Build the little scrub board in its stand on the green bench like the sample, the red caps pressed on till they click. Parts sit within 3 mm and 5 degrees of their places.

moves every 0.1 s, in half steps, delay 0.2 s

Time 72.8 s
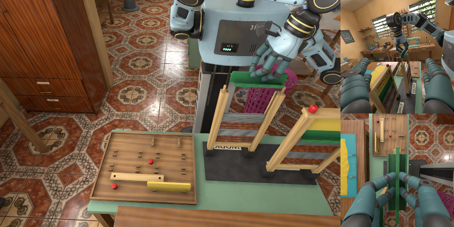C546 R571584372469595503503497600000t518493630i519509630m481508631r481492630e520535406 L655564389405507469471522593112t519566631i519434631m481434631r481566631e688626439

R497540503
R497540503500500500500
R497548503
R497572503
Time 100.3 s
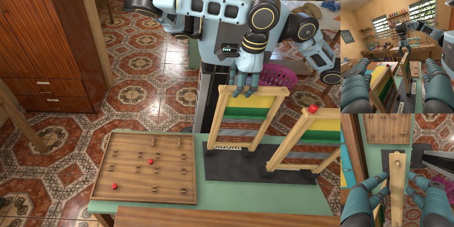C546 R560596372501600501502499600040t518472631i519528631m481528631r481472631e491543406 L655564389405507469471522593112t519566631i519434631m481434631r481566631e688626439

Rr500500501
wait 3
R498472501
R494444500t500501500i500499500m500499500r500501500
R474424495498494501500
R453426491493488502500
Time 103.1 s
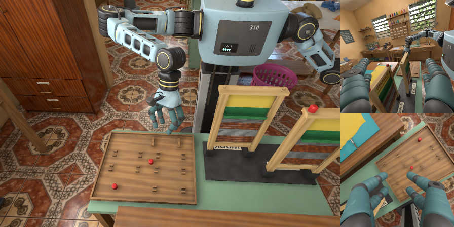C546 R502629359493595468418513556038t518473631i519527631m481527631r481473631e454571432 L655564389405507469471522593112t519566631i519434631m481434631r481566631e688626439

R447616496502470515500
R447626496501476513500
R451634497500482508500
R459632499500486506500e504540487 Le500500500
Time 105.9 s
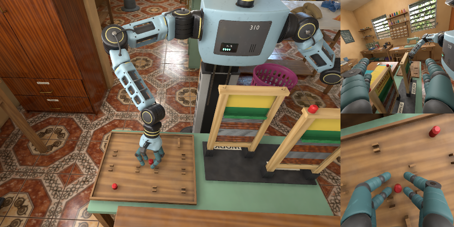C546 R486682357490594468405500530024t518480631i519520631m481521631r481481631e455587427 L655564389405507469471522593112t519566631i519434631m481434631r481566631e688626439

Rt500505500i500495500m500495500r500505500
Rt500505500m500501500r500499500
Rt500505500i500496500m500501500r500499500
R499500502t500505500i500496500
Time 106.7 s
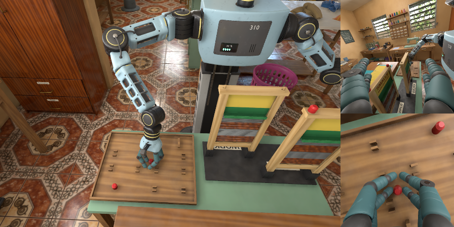C546 R486684357490594468405500530002t518493631i519511631m481518631r481483631e456588426 L655564389405507469471522593112t519566631i519434631m481434631r481566631e688626439

R499482502i500495500
R500460500t500504498i500495498m500494498r500506498
R500430500
R500404500t500505498m500494498r500506498
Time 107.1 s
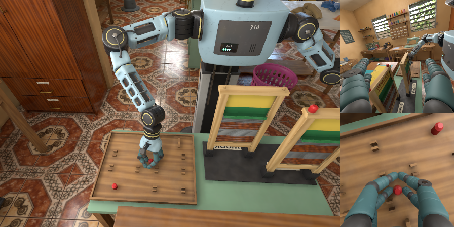C546 R486682357490594467405500530000t518495631i519508632m481518631r481483631e456587427 L655564389405507469471522593112t519566631i519434631m481434631r481566631e688626439

R503380503
R510364503i500495498
R515354504501500498500
R519350505e492470529
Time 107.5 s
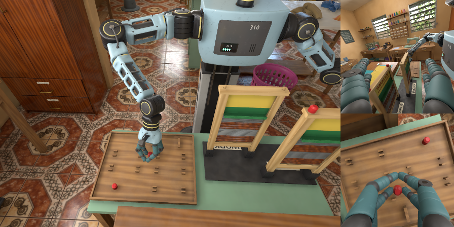C546 R486668356490594467405500530000t518496631i519508631m481517631r481484631e453585432 L655564389405507469471522593112t519566631i519434631m481434631r481566631e688626439

R525352507t500503499i500495498e495468519
R531352509501498498500i500496498e500468506
R541354509e504468495
R551356510501498496500e509462484
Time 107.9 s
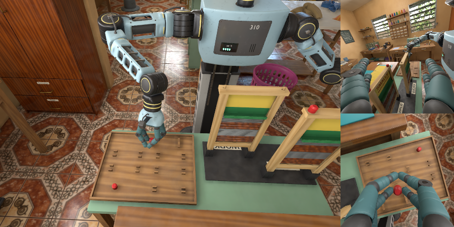C546 R489644357491594467405501530000t518496631i519508631m481517631r481484631e452580437 L655564389405507469471522593112t519566631i519434631m481434631r481566631e688626439

R559360510
R565364512503498497500
R569364513t500502499
R571366513501500496500
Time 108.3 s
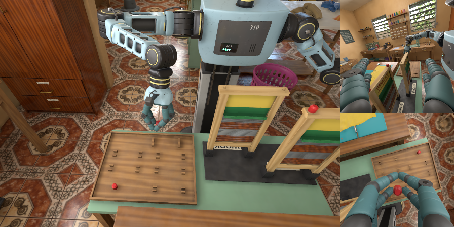C546 R497621358493594467404503529000t518496631i519509631m481517631r481484631e452575436 L655564389405507469471522593112t519566631i519434631m481434631r481566631e688626439

R577368513501500496500
R584374513t500502498i500496498e544428452
R599386511
R611402510
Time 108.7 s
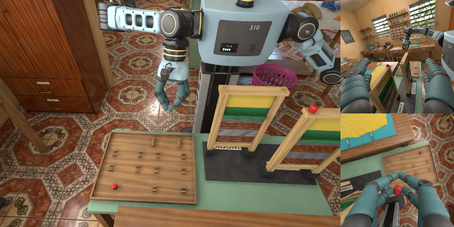C546 R509600360494594467404504529000t518496631i519509631m481517631r481484631e456566430 L655564389405507469471522593112t519566631i519434631m481434631r481566631e688626439

R625422512
R636442511
R642462510500500500500e598436440
R647478510499500502500
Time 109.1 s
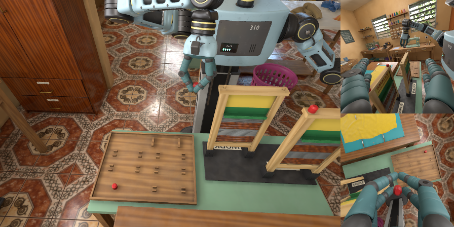C546 R527584361494595468404504529000t518495630i519508630m481517631r481484631e466554420 L655564389405507469471522593112t519566631i519434631m481434631r481566631e688626439

R649492508
R649498508498500501500
R650502506498500501500
R650502506498500501500i500497499
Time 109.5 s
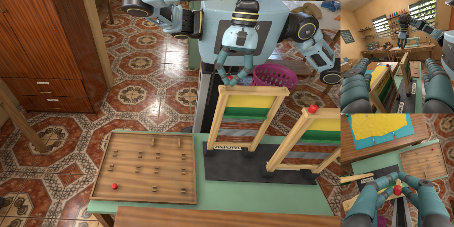C546 R551581362493594468404502529000t518495630i519508630m481517631r481484631e483544410 L655564389405507469471522593112t519566631i519434631m481434631r481566631e688626439

R641504508499502502500
R628506509e625488485
R610512514498500501500
R593518517
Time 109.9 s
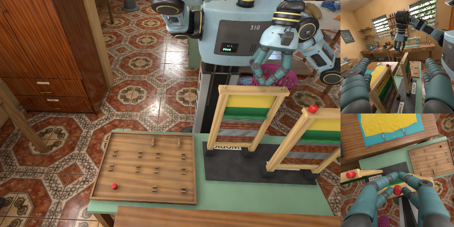C546 R574581363490594468405500530000t518495630i519508631m481517631r481484631e504540403 L655564389405507469471522593112t519566631i519434631m481434631r481566631e688626439

R573524522
R556528522
R534522518
hold
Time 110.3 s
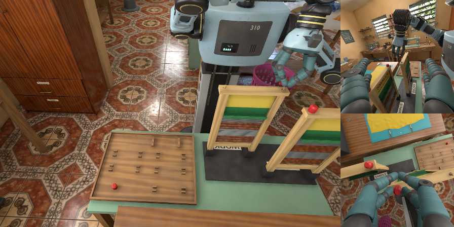C546 R590584365489594467405500530000t518495630i519508631m481517631r481484631e520539403 L655564389405507469471522593112t519566631i519434631m481434631r481566631e688626439

hold
hold
Rt500502500
hold
Rt500502499
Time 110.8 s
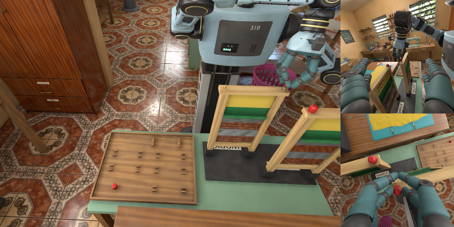C546 R593586367490594467404500530000t518495630i519508631m481517631r481484631e524540402 L655564389405507469471522593112t519566631i519434631m481434631r481566631e688626439

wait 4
R495498503
hold
hold
hold
R497500503
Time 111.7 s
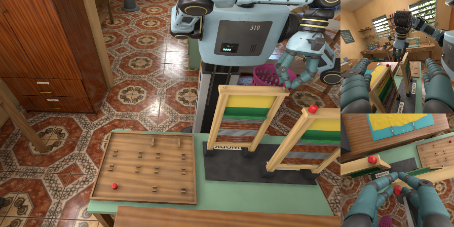C546 R593586366490594467404500529000t518495630i519508631m481517631r481484631e524540402 L655564389405507469471522593112t519566631i519434631m481434631r481566631e688626439

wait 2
R497504503502502501500
R497508503
R497512503
R499512504502500501500
R497514503
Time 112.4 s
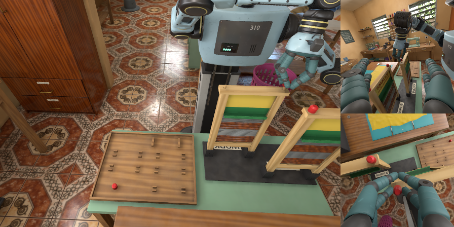C546 R593587367490594468405500530000t518495630i519508631m481517631r481484631e524540402 L655564389405507469471522593112t519566631i519434631m481434631r481566631e688626439

R497512503
R497508503
R497504503
hold
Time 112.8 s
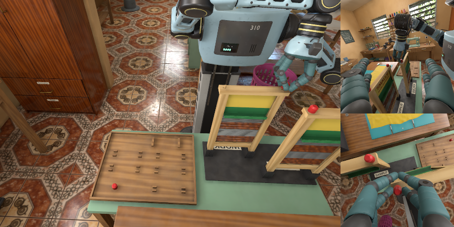C546 R593589367489594468405499530000t518495630i519508631m481517631r481484631e524541401 L655564389405507469471522593112t519566631i519434631m481434631r481566631e688626439

hold
hold
R497504503
R497506503m500495499
R497506503t500497500i500501499m500497499r500502499
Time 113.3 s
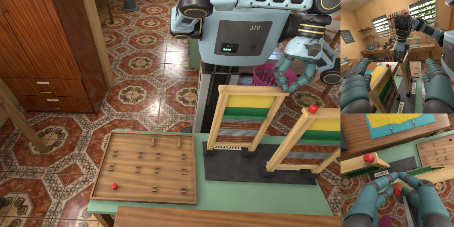C546 R593590367489594469405499530000t518495630i519508631m481517631r481484631e524541401 L655564389405507469471522593112t519566631i519434631m481434631r481566631e688626439

R498504501t500488501i500509500m500502500r500498500
Rt500483500i500514500m500504500r500495500
Rt500486500i500513501m500505500r500495500
Ri500507500
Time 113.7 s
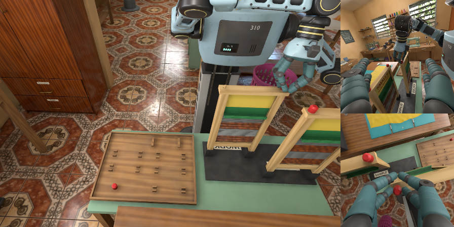C546 R593591367489594469405499530003t518491631i519511630m481517631r481483631e524542401 L655564389405507469471522593112t519566631i519434631m481434631r481566631e688626439

Ri500503500m500502500
hold
Rt500501500
Ri500499500
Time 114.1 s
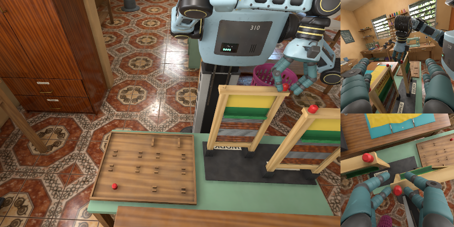C546 R593591367489594469405499530028t518478631i519522631m481522631r481478631e524542401 L655564389405507469471522593112t519566631i519434631m481434631r481566631e688626439

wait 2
R497488503
R497478503t500504500i500496500m500496500r500505500
R497472503
R498472506498500499500t500504500i500496500m500496500
Rt500504500i500496500m500496500r500505500
